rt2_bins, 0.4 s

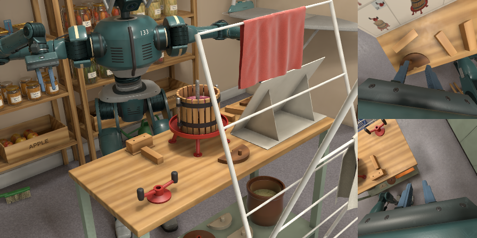R 342 -348 282, 40 7 -91, 18 -98 0, 26. L 184 548 129, 2 0 -100, -16 -99 0, 42. Base. Camera 1794 -238 768, -88 23 -42, 27 96 -5

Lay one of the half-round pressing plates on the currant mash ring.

0 128 128 128 128 128 128 194 109 151 117 130 130 152 157 128 128 128
